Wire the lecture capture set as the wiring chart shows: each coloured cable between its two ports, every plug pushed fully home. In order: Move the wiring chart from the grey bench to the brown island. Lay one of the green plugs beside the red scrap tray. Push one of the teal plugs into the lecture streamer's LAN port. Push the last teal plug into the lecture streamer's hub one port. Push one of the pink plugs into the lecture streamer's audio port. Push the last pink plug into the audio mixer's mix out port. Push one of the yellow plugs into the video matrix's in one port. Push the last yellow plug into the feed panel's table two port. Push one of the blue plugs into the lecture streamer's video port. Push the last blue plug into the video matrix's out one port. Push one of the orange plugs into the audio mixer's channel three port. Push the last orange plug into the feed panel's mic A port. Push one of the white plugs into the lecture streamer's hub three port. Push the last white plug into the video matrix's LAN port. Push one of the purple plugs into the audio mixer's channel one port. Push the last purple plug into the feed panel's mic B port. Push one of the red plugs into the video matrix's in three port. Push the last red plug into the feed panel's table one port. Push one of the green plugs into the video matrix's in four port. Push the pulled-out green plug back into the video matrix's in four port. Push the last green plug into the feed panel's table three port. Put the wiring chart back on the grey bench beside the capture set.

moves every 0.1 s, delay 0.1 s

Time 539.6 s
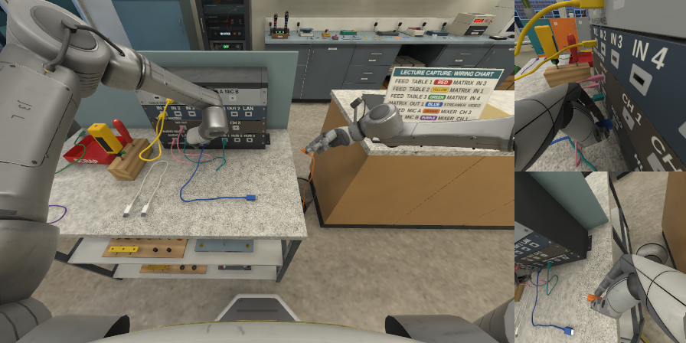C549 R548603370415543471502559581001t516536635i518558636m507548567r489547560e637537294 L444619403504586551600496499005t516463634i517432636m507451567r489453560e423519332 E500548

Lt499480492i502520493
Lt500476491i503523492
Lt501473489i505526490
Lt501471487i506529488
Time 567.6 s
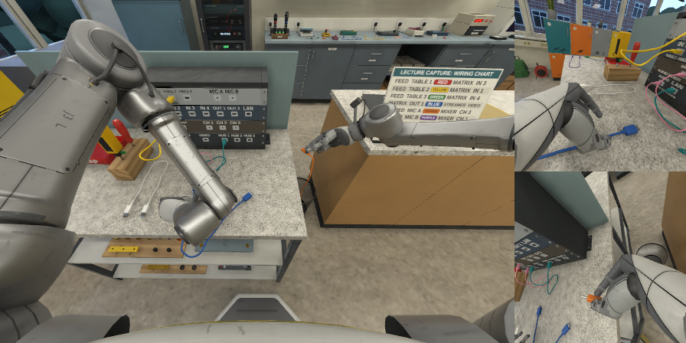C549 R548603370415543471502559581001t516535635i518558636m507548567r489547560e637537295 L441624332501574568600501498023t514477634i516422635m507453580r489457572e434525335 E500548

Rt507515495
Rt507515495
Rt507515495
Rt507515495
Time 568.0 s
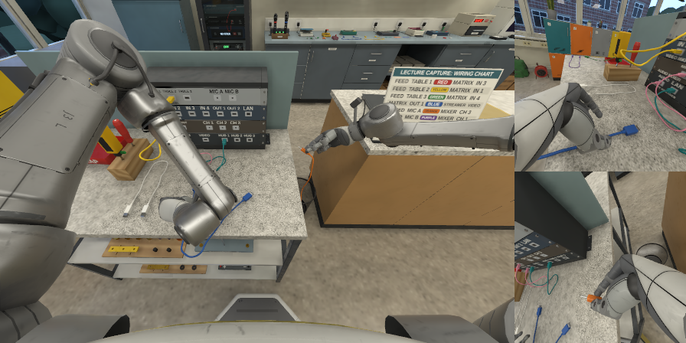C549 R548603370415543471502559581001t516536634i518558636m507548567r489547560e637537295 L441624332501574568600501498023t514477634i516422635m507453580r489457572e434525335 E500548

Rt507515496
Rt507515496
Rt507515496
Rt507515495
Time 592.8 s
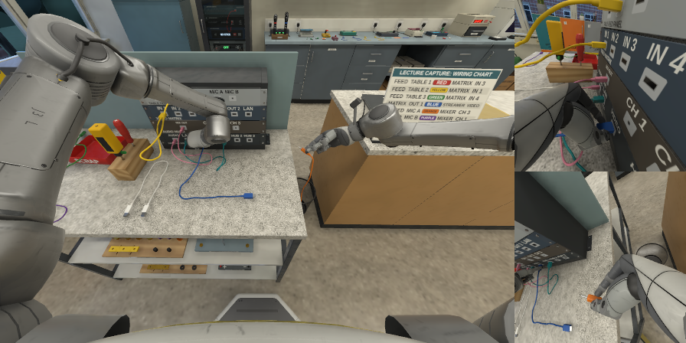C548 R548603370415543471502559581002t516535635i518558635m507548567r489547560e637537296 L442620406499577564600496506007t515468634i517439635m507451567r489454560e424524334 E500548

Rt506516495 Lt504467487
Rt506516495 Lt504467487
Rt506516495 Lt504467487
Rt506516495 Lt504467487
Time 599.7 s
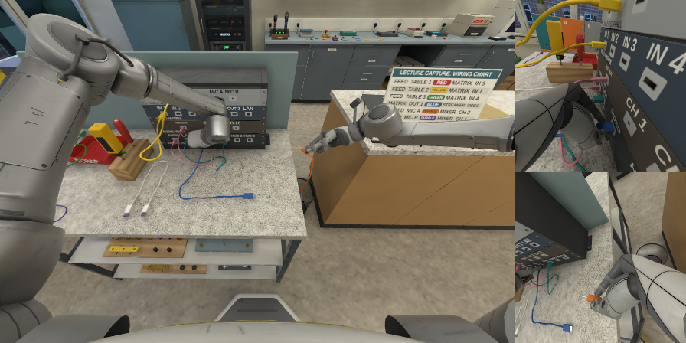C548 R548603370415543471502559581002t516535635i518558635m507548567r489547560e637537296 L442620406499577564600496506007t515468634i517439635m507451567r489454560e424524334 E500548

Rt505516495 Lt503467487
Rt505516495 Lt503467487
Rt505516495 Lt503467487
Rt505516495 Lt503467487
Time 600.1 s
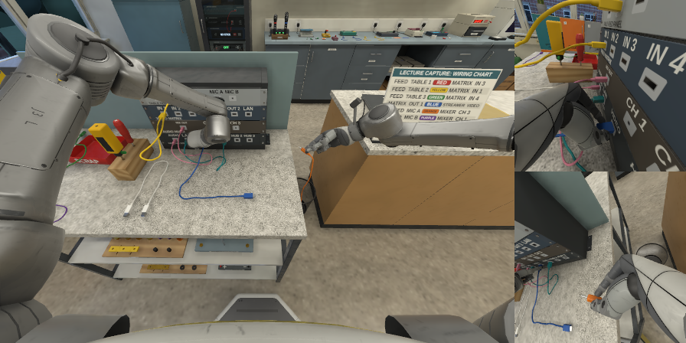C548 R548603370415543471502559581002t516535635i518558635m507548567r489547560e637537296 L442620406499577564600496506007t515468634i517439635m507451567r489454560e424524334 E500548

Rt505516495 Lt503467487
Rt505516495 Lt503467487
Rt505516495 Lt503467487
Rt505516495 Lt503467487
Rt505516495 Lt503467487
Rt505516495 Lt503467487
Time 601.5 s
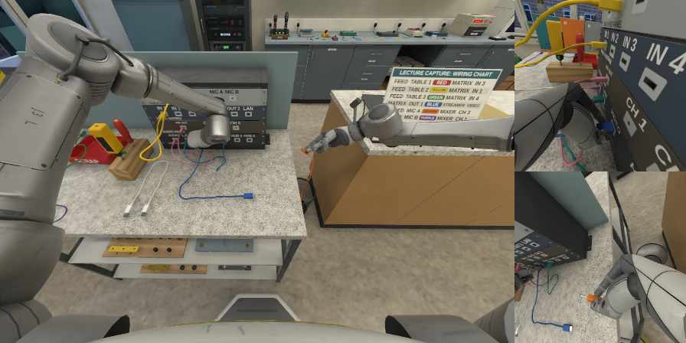C548 R548603370415543471502559581002t516535635i518558635m507548567r489547560e637537296 L442620406499577564600496506007t515468634i517439635m507451567r489454560e424524334 E500548

Rt505516495 Lt503467487
Rt505516495 Lt503467487
Rt505516495 Lt503467487
Rt505516495 Lt503467487
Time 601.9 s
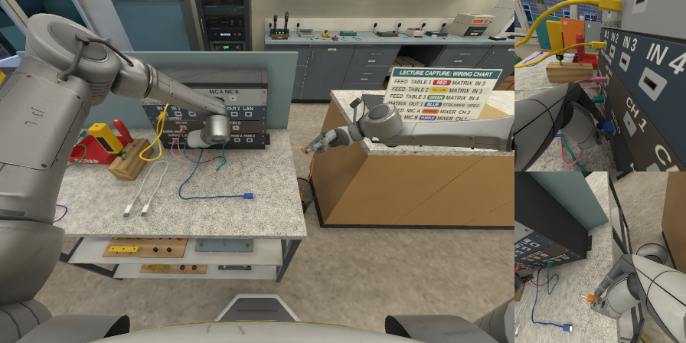C548 R548603370415543471502559581002t516535635i518558635m507548567r489547560e637537296 L442620406499577564600496506007t515468634i517439635m507451567r489454560e424524334 E500548

Rt505516495 Lt503467487
Rt505516495 Lt503467487
Rt505516495 Lt503467487
Rt505516495 Lt503467487
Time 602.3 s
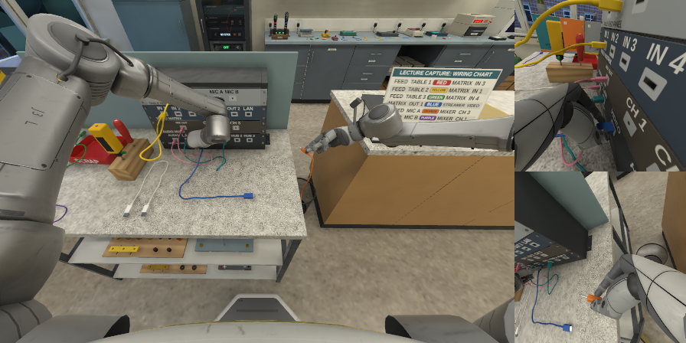C548 R548603370415543471502559581002t516535635i518558635m507548567r489547560e637537296 L442620406499577564600496506007t515468634i517439635m507451567r489454560e424524334 E500548

Rt505516495 Lt503467487
Rt505516495 Lt503467487
Rt505516495 Lt503467487
Rt505516495 Lt503467487
Rt505516495 Lt503467487
Rt505516495 Lt503467487
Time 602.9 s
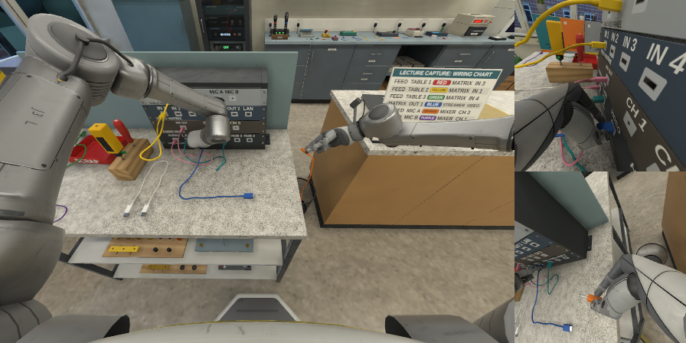C548 R548603370415543471502559581002t516535635i518558635m507548567r489547560e637537296 L442620406499577564600496506007t515468634i517439635m507451567r489454560e424524334 E500548

Rt505516495 Lt503467487
Rt505516495 Lt503467487
Rt505516495 Lt503467487
Rt505516495 Lt503467487
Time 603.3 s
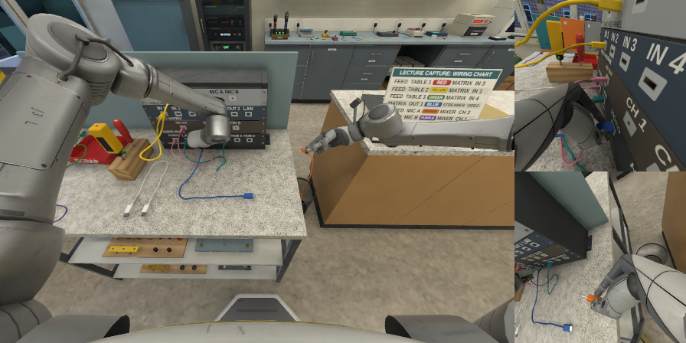C548 R548603370415543471502559581002t516535635i518558635m507548567r489547560e637537296 L442620406499577564600496506007t515468634i517439635m507451567r489454560e424524334 E500548

Rt505516495 Lt503467487
Rt505516495 Lt503467487
Rt505516495 Lt503467488
Rt505516495 Lt503467488
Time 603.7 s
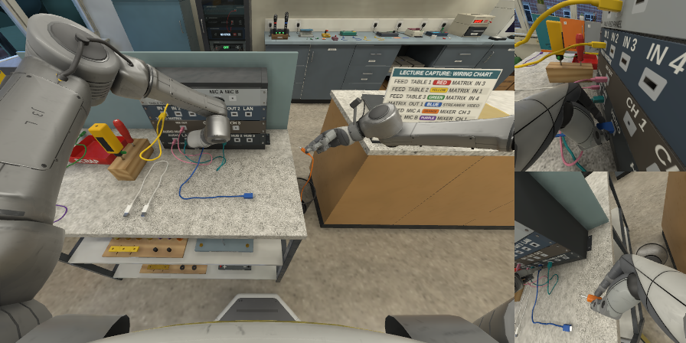C548 R548603370415543471502559581002t516535635i518558635m507548567r489547560e637537296 L442620406499577564600496506007t515468634i517439635m507451567r489454560e424524334 E500548

Rt505516495 Lt503467487
Rt505516495 Lt503467487
Rt505516495 Lt503467487
Rt505516495 Lt503467487
Rt505516495 Lt503467487
Rt505516495 Lt503467487
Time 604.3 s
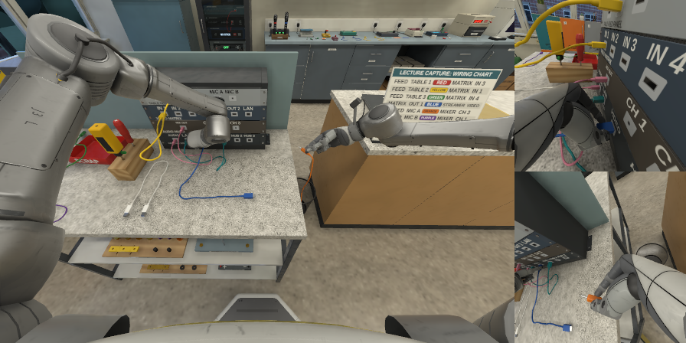C548 R548603370415543471502559581002t516535635i518558635m507548567r489547560e637537296 L442620406499577564600496506007t515468634i517439635m507451567r489454560e424524334 E500548

Rt505516495 Lt503467487
Rt505516495 Lt503467487
Rt505516495 Lt503467487
Rt505516495 Lt503467487
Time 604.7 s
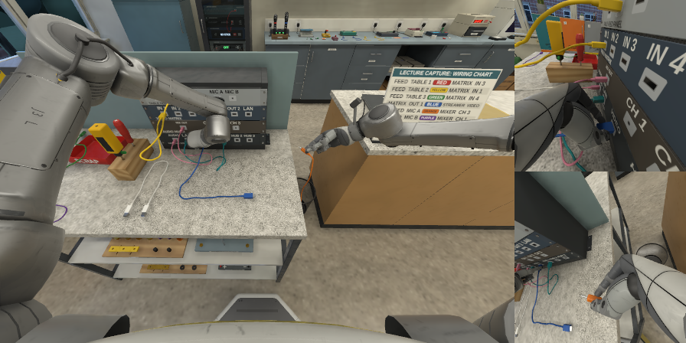C548 R548603370415543471502559581002t516535635i518558635m507548567r489547560e637537296 L442620406499577564600496506007t515468634i517439635m507451567r489454560e424524334 E500548

Rt505516495 Lt503467487
Rt505516495 Lt503467487
Rt505516495 Lt503467487
Rt505516495 Lt503467487
Rt505516495 Lt503467487
Rt505516495 Lt503467487
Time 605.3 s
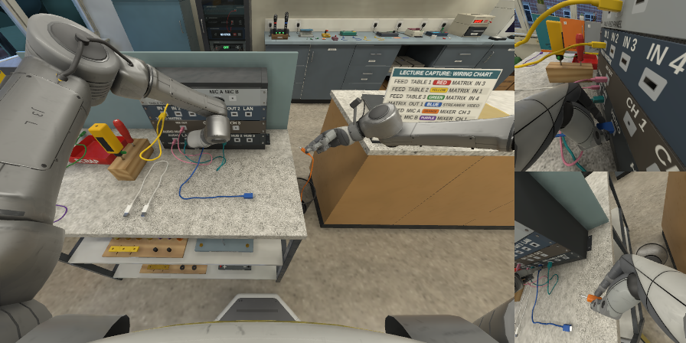C548 R548603370415543471502559581002t516535635i518558635m507548567r489547560e637537296 L442620406499577564600496506007t515468634i517439635m507451567r489454560e424524334 E500548

Rt505516495 Lt503467487
Rt505516495 Lt503467487
Rt505516495 Lt503467487
Rt505516495 Lt503467487
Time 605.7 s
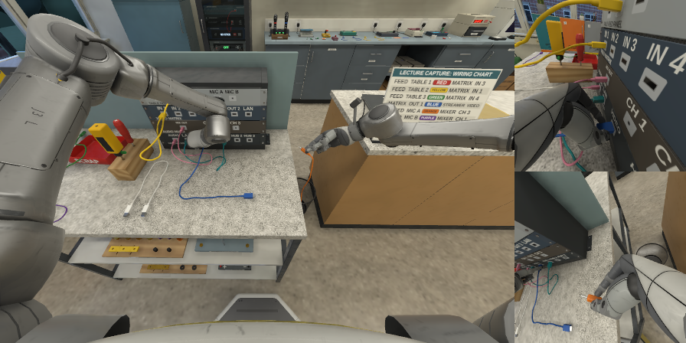C548 R548603370415543471502559581002t516535635i518558635m507548567r489547560e637537296 L442620406499577564600496506007t515468634i517439635m507451567r489454560e424524334 E500548

Rt505516495 Lt503467487
Rt505516495 Lt503467487
Rt505516495 Lt503467487
Rt505516495 Lt503467487
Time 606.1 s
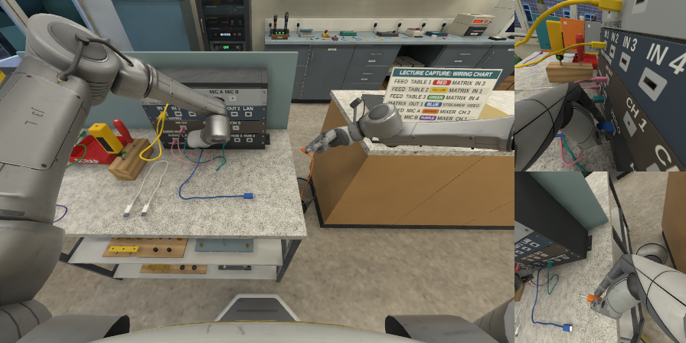C548 R548603370415543471502559581002t516535635i518558635m507548567r489547560e637537296 L442620406499577564600496506007t515468634i517439635m507451567r489454560e424524334 E500548

Rt505516495 Lt503467487
Rt505516495 Lt503467487
Rt505516495 L499501504t502475492i505525489
Rt505516495 L499500502t500491498i501509497
Rt505516495 L499500501t500501500i500499500
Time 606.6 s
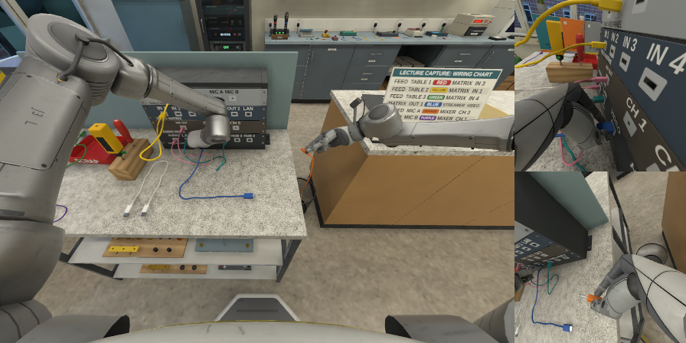C548 R548603370415543471502559581002t516535635i518558635m507548567r489547560e637537296 L442620406499577564600496506007t515468634i517439635m507451567r489454560e424523334 E500548

Rt505516495 L499500501
Rt505516495 L499497498
Rt504516495 L500486487500502500500t500500499i500500499
Rt504516495 L500472475501506500500t500502500i500498500
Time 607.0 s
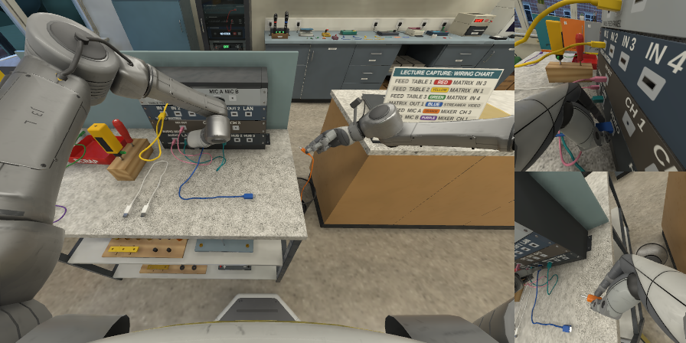C549 R548603370415543471502559581002t516535635i518558635m507548567r489547560e637536294 L442619404499577564600496506011t515471634i517437636m507451567r489454560e423521332 E500548

Rt504516495 L499462465502516500500t499505500i499491500m500502503r500501503
Rt504516495 L498460459502526500500t499505500i499489500m500501504r500502506e468452471
Rt504516495 L500462455503532500500t499502500i499492500m500501509r500503507e461453464
Rt504516495 L502467453503533500500t501498500i500498500m500499506r500501506e452468461
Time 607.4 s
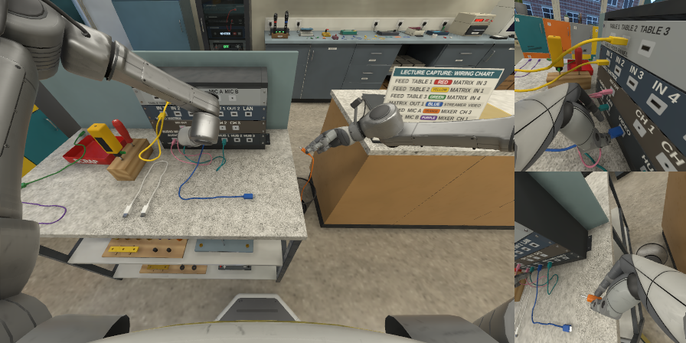C549 R548603369414543471502559581002t516535635i518558635m507548567r489547560e637537294 L443604390516575564598497479018t514475634i516428635m507453570r489455565e410502321 E500548

Rt504516495 L506477450503533499500t500501500i500497500m500500503r500501505e447483461
L510487448502533498500t500501500i500498500m500500502r500500503e440502461
L514502448502534498500t500501500m499500502r500500502e436524465
L516514453503533498500e439540470
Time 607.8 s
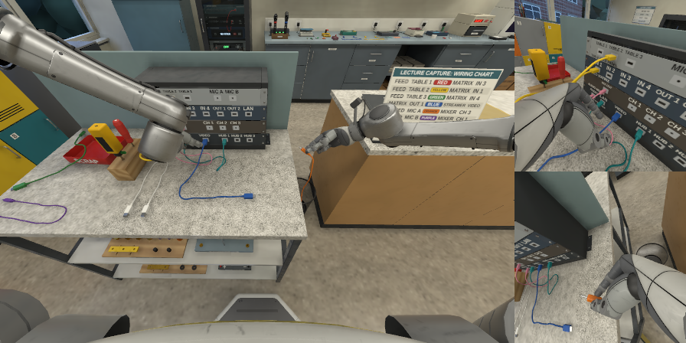C549 R548603370414543471502559581002t516535635i518558635m507548567r489547560e637537295 L448596370546572552577498436020t514475634i516424635m507453576r489457571e386501305 E500548

L515521463503528497500m500500502e453542478
L513522473502523497500m500500502e465539483
L514522478501521498500m500500502e465545481
L515524480501521498500m500500502e462559476
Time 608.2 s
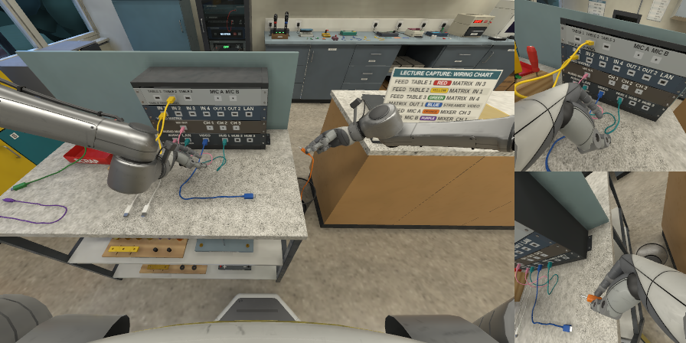C549 R548603370415543471502559581002t516535635i518558635m507548567r489547560e637537295 L455603356562570535550499414020t514475634i516424635m507453578r489456571e373513299 E500548

L514527481501522497500e467565475
L514528483502522497500e475558479
L516529486502522496500e488547490
L520529489501522496500e498536502
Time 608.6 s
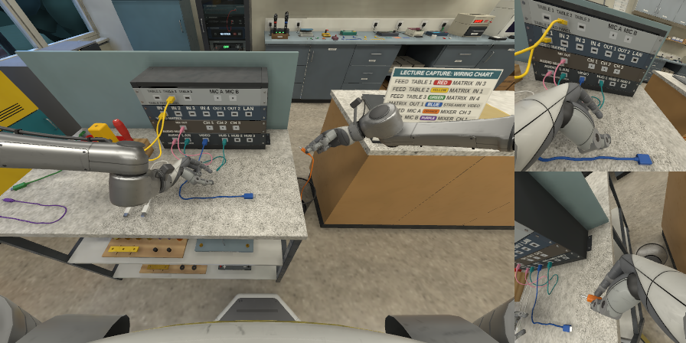C548 R549603370415543471502559581002t516535635i518558635m507548567r489547560e637537295 L463615346572568513518500402020t514475634i516424635m507453580r489456571e360540290 E500548

L520527493500516497500e503531509
Re499502502 L517522497e505530510
L511514499e504523507
hold
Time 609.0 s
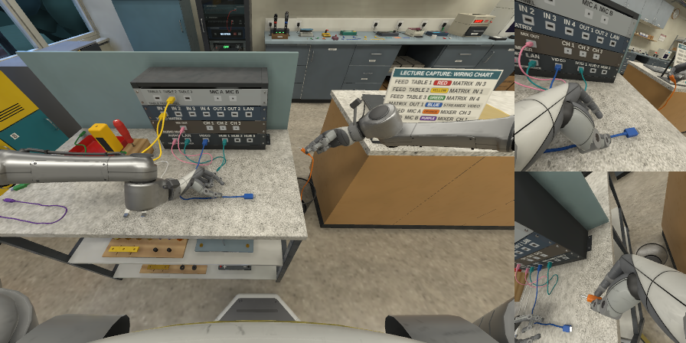C549 R548603370415543471502559581002t516535635i518558635m507548567r489547560e637537295 L469624343575566499499500400020t514475634i516424635m507453580r489456571e360549292 E500548

hold
L500500498500500500500
hold
hold
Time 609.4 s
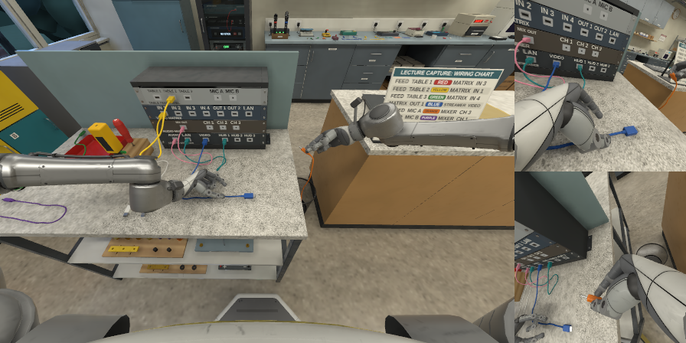C548 R548602370415543471502559581002t516535635i518558635m507548567r489547560e637537295 L471625343575566499500500400020t514475634i516424635m507453580r489456571e361551293 E500548

hold
hold
hold
hold
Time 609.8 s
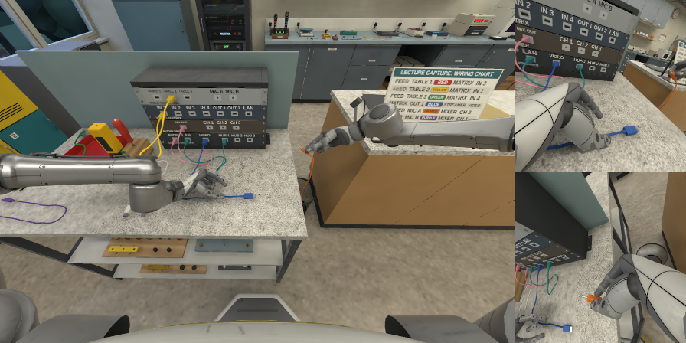C549 R548603370415543471502559581002t516535635i518558635m507548567r489547560e637537295 L471625343575566499500500400020t514475634i516424635m507453580r489456571e361551293 E500548

hold
hold
L513501499e505514507
L526502499e510528512
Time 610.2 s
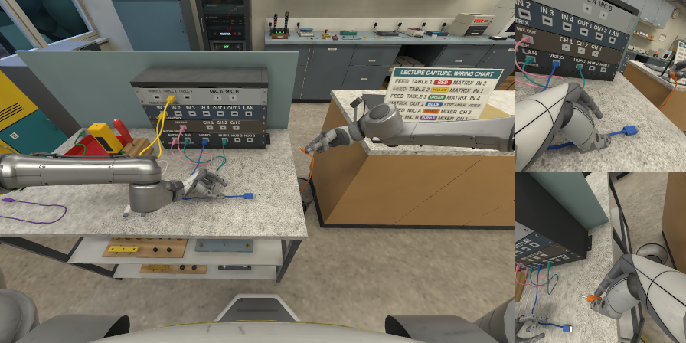C549 R548603370415543471502559581002t516535635i518558635m507548567r489547560e637537295 L471625343575566499500500400020t514475634i516424635m507453580r489456571e361553293 E500548

L533504499e514536515
L532505499e515540512
L528507498e514540508
L523508498e513536505
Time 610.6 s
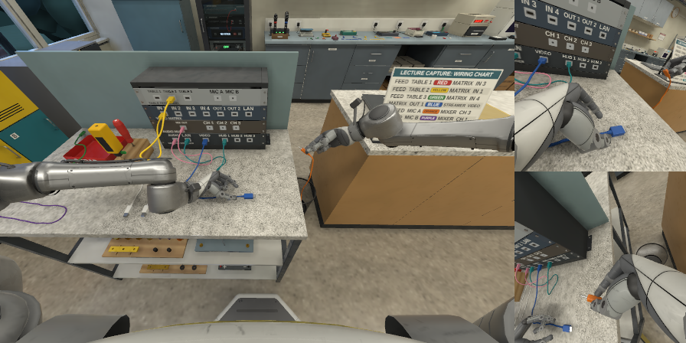C549 R548603370415543471502559581002t516535635i518558635m507548567r489547560e637537295 L483627343575566499499499400020t514475634i516424635m507453580r489456571e365565297 E500548

L517510498e511532501
L511511498501499499500e508529497
L506511499e505524495
L503510499e503518495
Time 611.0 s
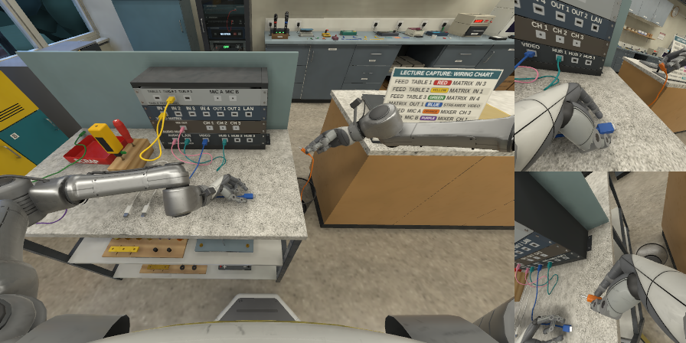C549 R548603370415543471502559581002t516535635i518558635m507548567r489547560e637537295 L490632342575566499500500400020t514475634i516424635m507453580r489456571e370578298 E500548

L501505499e503510497
Lt500499500i500501500e501506498
Lt501497500i500505500
Le501507497
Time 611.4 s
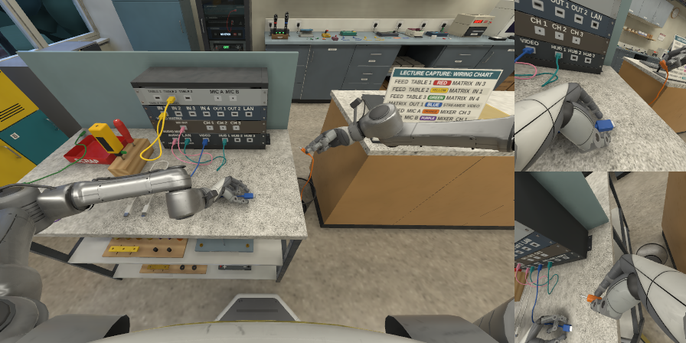C548 R548603370415543471502559581002t516535635i518558635m507548567r489547560e637537295 L491634342576565500500500400018t515473634i516424635m507453580r489456571e370583297 E500548

Li500505500
Li500505500
Lt501497500i500505500
Li500505500
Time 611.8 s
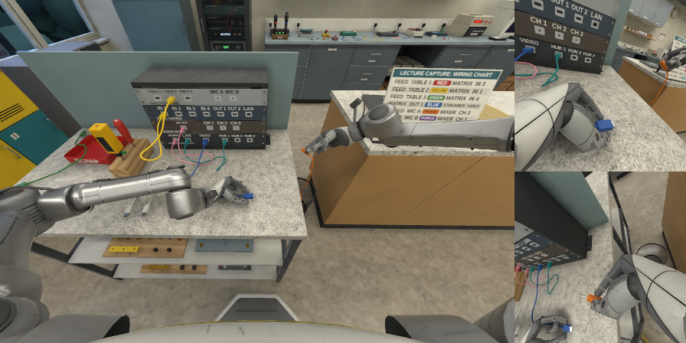C548 R548603370415543471502559581002t516535635i518558635m507548567r489547560e637537295 L491634342576565499500499400014t515472634i517431636m507453580r489456571e370584296 E500548

Lt500496500i500506500
Li501506500
Lt501495500i501506500
Lt501495500i501506500
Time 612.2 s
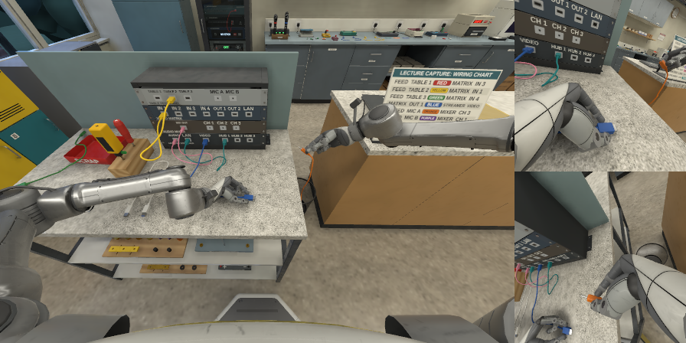C548 R548603370415543471502559581002t516535635i518558635m507548567r489547560e637537295 L491634342576565499500499400011t515472634i517436636m507453580r489456571e370584296 E500548

Lt500496500i500503499
Lt501490498i501509497m500500498r500500498
Lt501483496i502515494m500500496r500500497
Lt502481494i503516493r500500497
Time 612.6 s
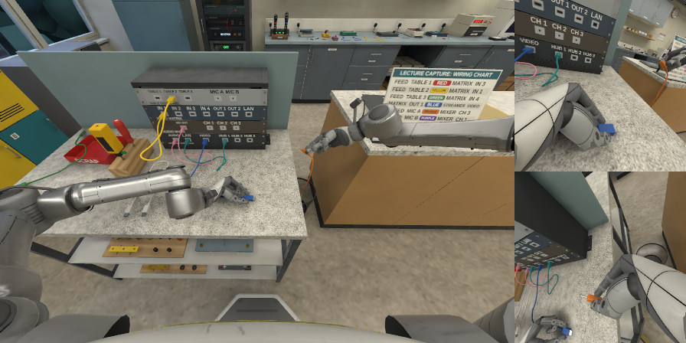C548 R548603370415543471502559581002t516535635i518558635m507548567r489547560e637537295 L491634342576565499500499400010t515472635i517439636m507453580r489456571e370583296 E500548

Lt502479494i503517493m500500497r500500497e502508498
Lt502480495i503516494m500500497r500500497e502510496
Lt502480495m500500497r500500497e501511495
Lt502480495m500500497r500499497e502510495
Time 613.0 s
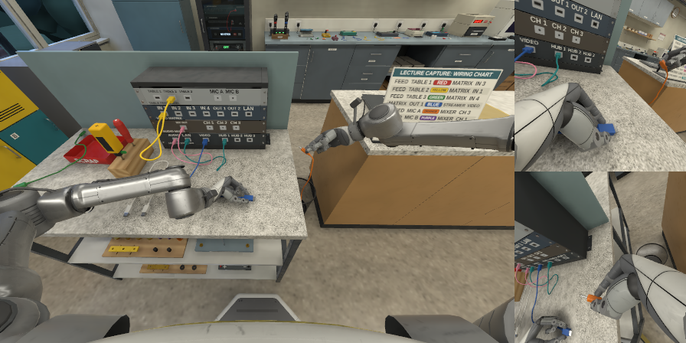C548 R548603370415543471502559581002t516535635i518558635m507548567r489547560e637537295 L491633342576565499500499400009t515472634i518441635m507453574r489456566e370585295 E500548

Lt502480495m500500497r500499497e502511495
Lt502480495m500500497r500499497
Lt502480495m500500497r500499497e502508497
Lt502480495m500500497
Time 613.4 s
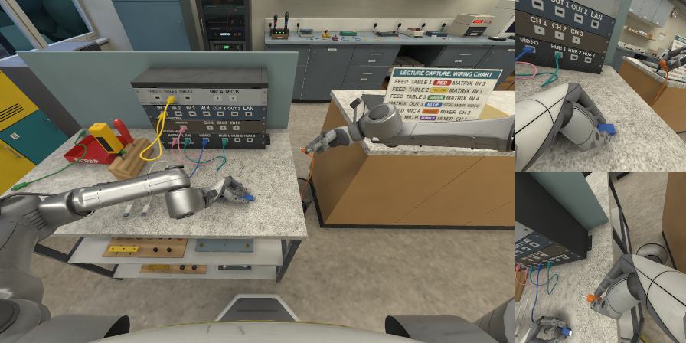C548 R548603370415543471502559581002t516535635i518558635m507548567r489547560e637537295 L491633342576565499500499400008t515471634i518441636m507453571r489455562e370587294 E500548

Lt502480495m500499498r500499499
Lt502480495m500499498r500499499
Lt502480495
Lt502480495
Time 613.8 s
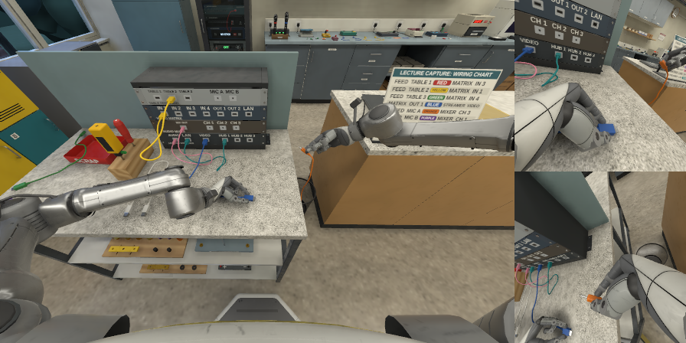C548 R548603370415543471502559581002t516535635i518558635m507548567r489547560e637537295 L491633342576565499500499400009t515471634i518441636m507452567r489454560e370588293 E500548

Lt503480495
hold
hold
hold
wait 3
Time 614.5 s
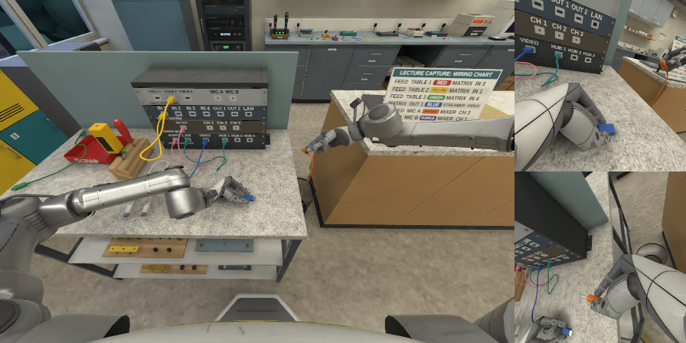C548 R548603370415543471502559581002t516535635i518558635m507548567r489547560e637537295 L491633342576565499500499400009t515471634i518441636m507452567r489454560e370588293 E500548

hold
hold
hold
hold
L500501501
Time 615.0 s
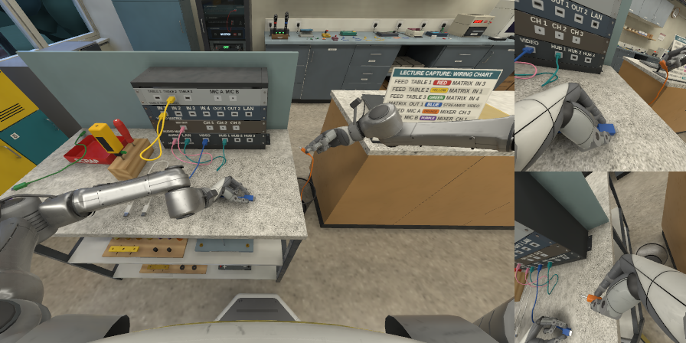C548 R548603370415543471502559581002t516535635i518558635m507548567r489547560e637537295 L491633342576565499500499400009t515471634i518441636m507452567r489454560e370588293 E500548

L500488502501499501500t505471490i504524489m500500501
L499472504501496501500t505465487i505529485
L499456508501486501500t506464486i506531484
L498447512501475501500t505468488i506528486m500500499
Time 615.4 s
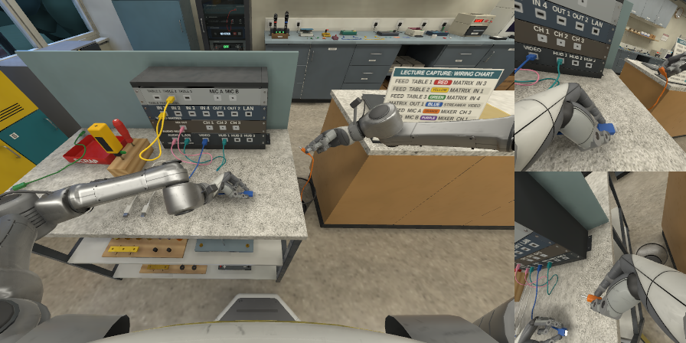C549 R548603370415543471502559581002t516535635i518558635m507548567r489547560e637537295 L491626343575566503505500400008t515470634i517440636m507452568r489454560e370586294 E500548

L497446519500468501500t505465486i506531484
L496448526500466502500t505465486
L495452531500466502500t505465486
L493454534499465502500t505466487e551479552
